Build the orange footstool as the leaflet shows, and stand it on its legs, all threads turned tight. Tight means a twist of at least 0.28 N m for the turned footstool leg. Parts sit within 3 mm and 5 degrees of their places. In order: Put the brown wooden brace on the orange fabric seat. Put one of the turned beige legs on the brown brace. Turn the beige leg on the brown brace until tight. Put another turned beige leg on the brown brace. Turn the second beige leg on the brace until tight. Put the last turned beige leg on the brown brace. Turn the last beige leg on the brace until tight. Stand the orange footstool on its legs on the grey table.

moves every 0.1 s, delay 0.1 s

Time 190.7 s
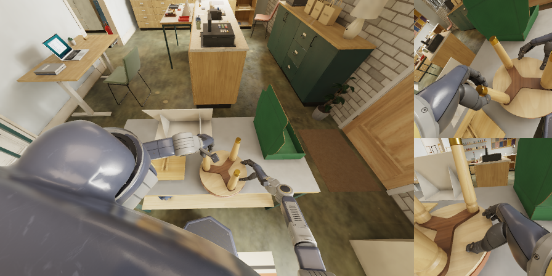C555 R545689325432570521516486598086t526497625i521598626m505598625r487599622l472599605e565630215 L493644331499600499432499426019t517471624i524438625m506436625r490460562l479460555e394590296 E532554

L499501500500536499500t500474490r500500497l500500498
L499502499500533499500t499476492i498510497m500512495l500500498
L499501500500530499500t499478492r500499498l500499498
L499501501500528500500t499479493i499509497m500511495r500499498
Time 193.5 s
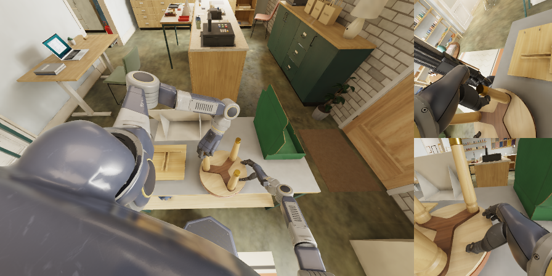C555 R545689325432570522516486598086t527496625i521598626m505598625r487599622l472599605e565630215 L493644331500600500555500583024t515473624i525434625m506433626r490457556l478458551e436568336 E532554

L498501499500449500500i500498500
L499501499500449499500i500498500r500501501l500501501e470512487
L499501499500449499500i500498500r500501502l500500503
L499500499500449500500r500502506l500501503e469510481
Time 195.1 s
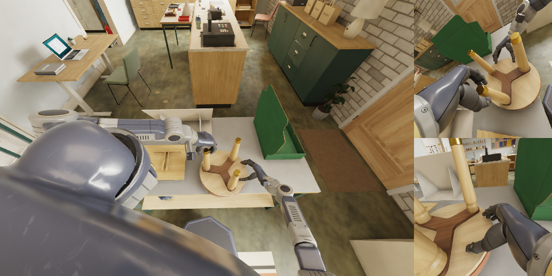C555 R545689325432570522516486598086t527496625i521598626m505598625r487599622l472599605e565630215 L493644330501600499414500449032t515476624i524430625m506429626r490460566l478461559e392582299 E532554

L499502500501454501500
L499502499500450501500
L499503498500449501500e561560508
L498503498500457502500
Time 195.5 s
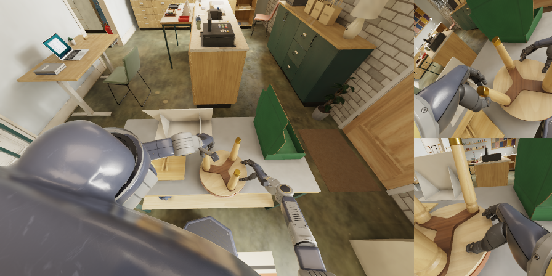C555 R545689325432570521516486598086t527497625i521598626m505598625r487599622l472599605e565630215 L494643332502600500468500405032t515476624i524430625m506429626r490460566l478461559e408610293 E532554

L498504497500477502500
hold
hold
hold
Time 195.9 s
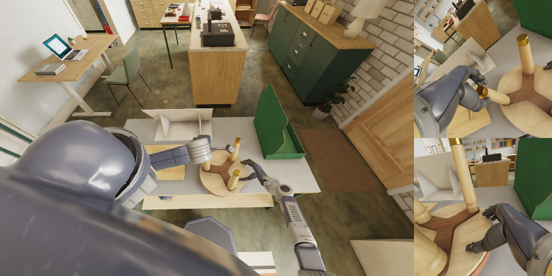C555 R545689325432570522516486598086t527497625i521598626m505598625r487599622l472599605e565630215 L493643331501600500499500400032t515477624i524430625m506429626r490460566l478461559e415615294 E532554

hold
L499502498t500498500i500502500m500503499
L499502498500501500500t500496500i500504500m500506499
L499502498500502500500
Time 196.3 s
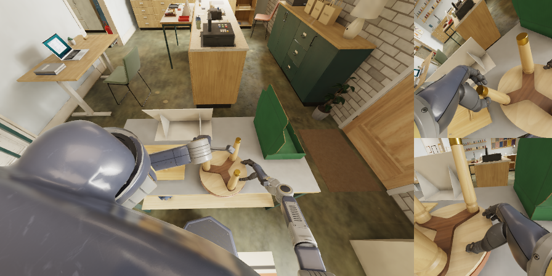C555 R545689325432570521516486598086t527497625i521598626m505598625r487599622l472599605e565630215 L493643331500600500498500400030t515476624i524431625m506431625r490460566l478461559e415615294 E532554

L498502498500503500500t500496500i500504500m500504500
L498502498500506500500i500504500m500499500
L499502499500511501500t500502500i500504500
L499502499500527500500t500494499i499502500m500504499
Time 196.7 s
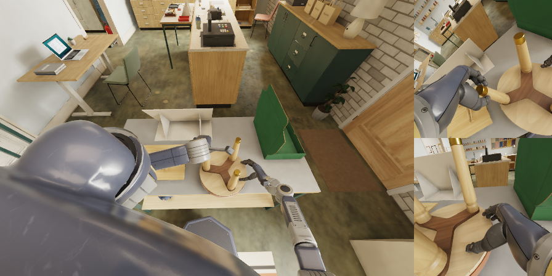C555 R545689325432570521516486598086t527497625i521598626m505598625r487599622l472599605e565630215 L493644331500600500490500400023t515473624i524435625m506434625r490460566l478461559e412613294 E532554

L499502499501543500500t502480494i498507498m500511497r500500498l501500498
L497501499501549500500t503468488i498513495m500516494r500500497e463442518
L498501499500550499500t502466485i498515494m500517492r500500497l501500497
L499501500500543499500t501468486i498516494m499518492r500500497
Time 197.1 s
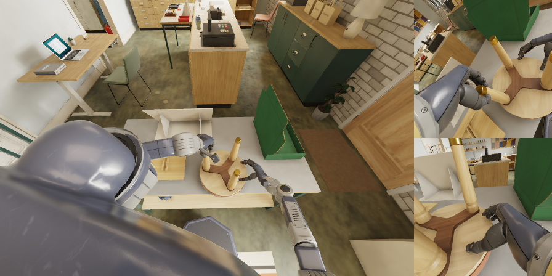C555 R545689325432570522516486598086t527497625i521598626m505598625r487599622l472599605e565630215 L493644330499600500433499426018t518470624i524438625m506435625r490460563l479461557e394589298 E532554

L499501500500535499500t500470488i498514495m499517493r500500497l500500498
L500501499500532499500t499473490i498512496m499516494r500500497l500500498
L500501500500530499500t498476491i498509497m500514495r500500497l500499498e521446542
L500501501500527499500t498479492i498507497m500512495r500499497l500499498
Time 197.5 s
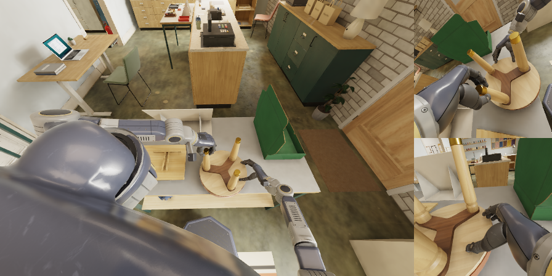C555 R545689325432570522516486598086t527497625i521598626m505598625r487599622l472599605e565630215 L493644330500600500404499472017t518470624i524439624m505435625r490460560l479461554e395563310 E532554

L500501502501525500500t497481494i498506498m501511496l500499498e516505518
L501501502501527500500t497483494i498506498m501510496r500499498l500499498e509536507
L501501500500536499500t496483494e516546510
L501501500500545499500i499506498r499499499l500499499
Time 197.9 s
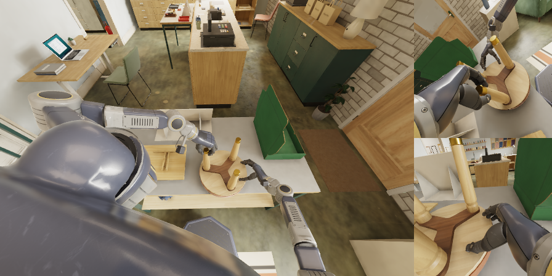C555 R545689325432570522517486598086t527497625i521598626m505598625r487599622l472599605e565630215 L493644331499600500401499514018t518470624i524438624m506435625r490459557l478459552e397570312 E532554

L501500500500550500500t496481494m500511496
L502500499500552500500t496479493i499507498m500512495r500499499e549509542
L503500499499552500500r500498499
L503500499500551500500e558499539
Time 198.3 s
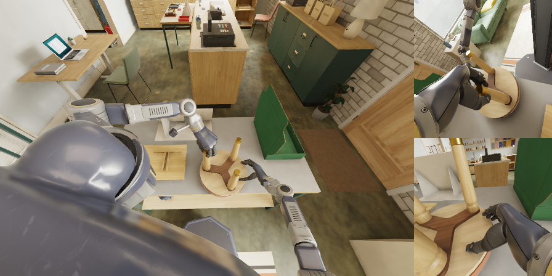C555 R545689325432570522517486598087t527496625i521598626m505598625r487599622l472599605e565630215 L493644331500600501438500578018t517471624i524439624m507435625r490458556l478458551e411574324 E532554

L503500497500551500500
L503500497500551500500t496480493i498506498e560491530
L503500496500551501500e561487526
L503500496500552501500e560490520
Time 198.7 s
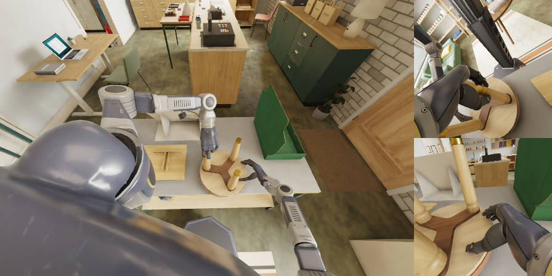C555 R545689325432570522517486598087t527496625i521598626m505598625r487599622l472599605e565630214 L493644331501600500510499600018t517471624i524439625m507435625r490457556l478458551e430569334 E532554

L503500496500552500500e554493514
L503500496500549500500e547495509
L503500496500532501500e534498505
L502500496500512501500t495480493m499512495e523501503
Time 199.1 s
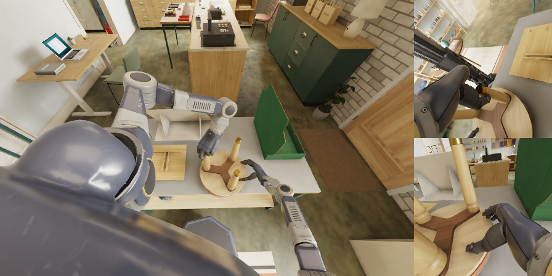C555 R545690325432570521516486598087t526496625i521598626m506598625r487599622l472599605e565629215 L493644331501600500573499568019t517470624i524438625m507435625r490457556l478458551e443565338 E532554

hold
L502500497
L500500498
hold
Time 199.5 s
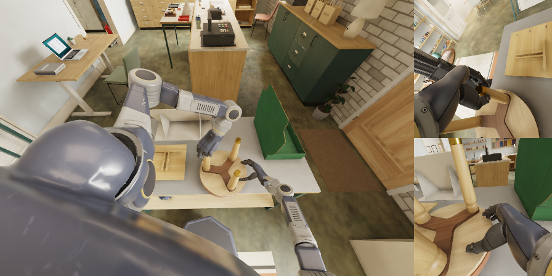C555 R545689325432570521516486598087t526496625i521598626m506598625r487599622l472599605e565630214 L493644331500600500576500565018t516470624i524438625m506434625r490457556l478458551e444564338 E532554

hold
Lm500514494
L499500498
hold
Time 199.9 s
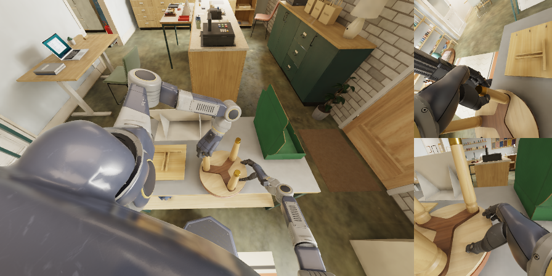C555 R545689325432570521516486598087t527496625i521598626m506598625r487599622l472599605e565630214 L492644331500600500576500565018t515470624i524439625m506434625r490457556l478458551e443564338 E532554

hold
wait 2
L502500497500498500500t498490497i499503499m500507497
L503500496500493500500t500499500i500500501m500501500
L503500496500476499500t500502500i500499500m500499500
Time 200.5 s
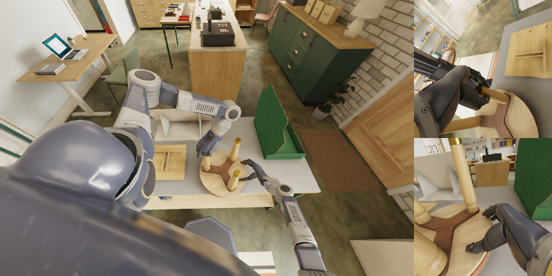C555 R545689325432570521516486598087t526496625i521598626m506598625r487599622l472599605e565630214 L492644331500600500575500567019t515470624i524438625m506434625r490457556l478458551e443565338 E532554

L502500497500458499500t500503500i500498500m500498500e485512496
L501501498500450500500t499503500i499498499m500496500
L500501499500448500500t500503500i499498499e474512491
L499501499500448499500m500498500
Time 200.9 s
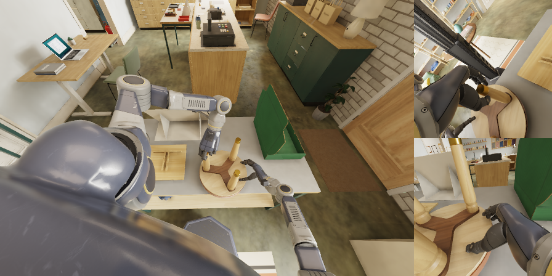C555 R545689325432570521516486598087t527496625i521598626m506598625r487599622l472599605e565630214 L493644330500600500521500598027t515474624i524433625m506430626r490457556l478458551e428569334 E532554

L499501500500449500500e469510485
L499501499500449500500
L499501499500449500500e469507479
L499501499500449499500t500501500i500499501r500502502l500501502e473502479
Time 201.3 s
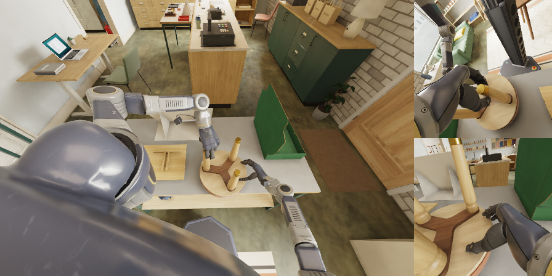C555 R545689325431570521516486598087t527496625i521598626m506598625r487599622l472599605e565629214 L493644330500600500444500583029t515475624i524433625m506429626r490457556l478458551e409571323 E532554

L499500499500450500500i500498501r500501503l501502503
L499501499500452500500r500502506l501502506e482491485
L499501499501455500500i500498500r500501504l500500504e491478495
L499501499501462500500l500500502e503470507
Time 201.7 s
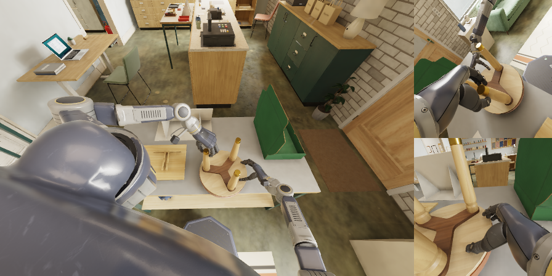C555 R545689325432570521516486598087t527496625i521598626m506598625r487599622l472599605e565630215 L493644331500600500402500522031t515476624i524431625m506429626r490459561l479460556e397564312 E532554

L500501498500470500500r500500502l500500502
L500501497500475500500e506502506
L501501497500476500500r500500502e496537493
L500501498500473500500r500500502l500500501e495558484
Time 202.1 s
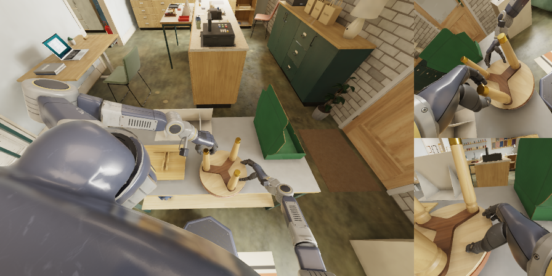C555 R545689325431570521516486598087t527496625i521598626m506598625r487599622l472599605e565630215 L493643330500600499403500477032t515476624i524430625m506429626r490459563l478460558e393564309 E532554

L499502498500468500500r500500502
L499502499501464500500
L499502500501458501500r500501501
L499502499500452501500l501501501e540567498
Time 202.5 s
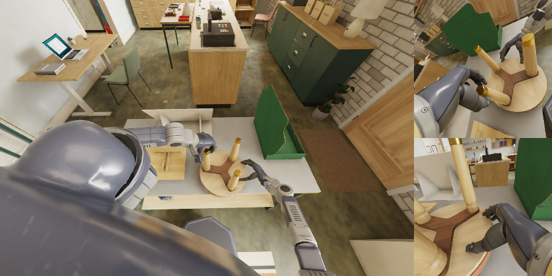C555 R545689325432570521516486598087t527496625i521598626m506598625r487599622l472599605e566630215 L494644331501600500427501432032t515476624i524430625m506429626r490459565l478460559e395593295 E532554

L499502499500450501500
L499502499500450502500
L498503497500464502500
L498504496500485502500
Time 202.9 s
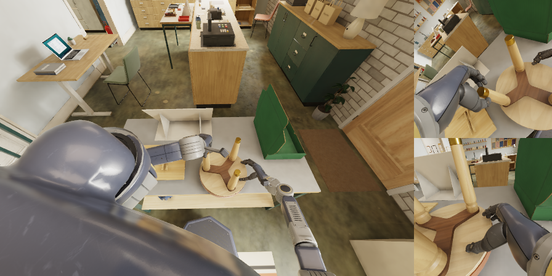C555 R545689325432570521516486598087t527496625i521598626m506598625r487599622l472599605e565630215 L494643331502600500492500400033t515477624i524430625m506429626r490460566l479461560e414615294 E532554

hold
L498503498
Lt500499500i500502500m500502500
Lt500496500i500505500m500506500
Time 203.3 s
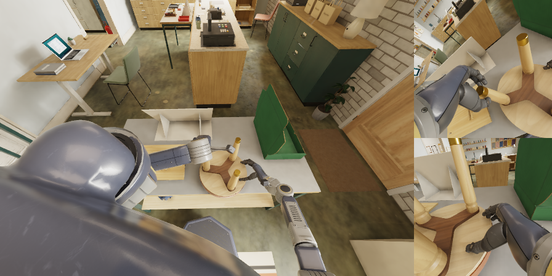C555 R545689325432570521516486598087t527496625i521598626m506598625r487599622l472599605e565630215 L493643331501600500499500400032t515477624i524430625m506429626r490460566l479461560e416615294 E532554

L499502499500501500500i500505500
L498502499500502500500t500496500i500505500m500505500
L498502499501503500500t500498500i500501500m500501499
L498502499501505500500t501484496i499507498m500507497r500499498l500499498
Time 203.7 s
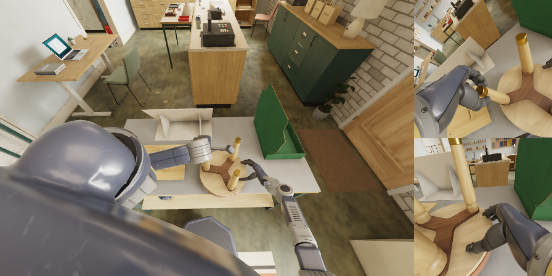C555 R545689325432570521516486598087t527496625i521598626m506599625r487599622l472599605e565630215 L493643331500600500497500400024t515474624i524435625m506435626r490460566l479461560e414614294 E532554

L498503499500508500500t503472490i498512496m500513494r500500497l501500497
L499502499500522500500t503470488i498513495m499514493r500500497l501500497
L499502500500540500500t502472489m499514494r500500497l501500497e465459512
L499502500500550500500t501474490i499511496m500513495r500500497
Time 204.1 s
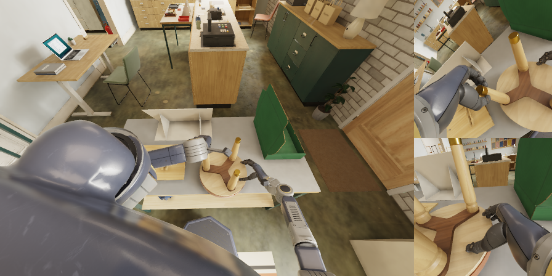C555 R545689325431570521516486598087t527496625i521598626m506599625r487599622l472599605e565629215 L493644331500600499471499404019t516471624i523438624m505437624r490460563l479461557e403604295 E532554

L498502499500552500500t500476492i499510497r500500497l500500498
L499502499501545499500t499478492i499509497m500511496r500500497l500500498e485433534
L499502500500536498500t499481494i498508498m500510497l500500498
L499502499500531499500t498483495i499507498m500509497r500499497l500499498
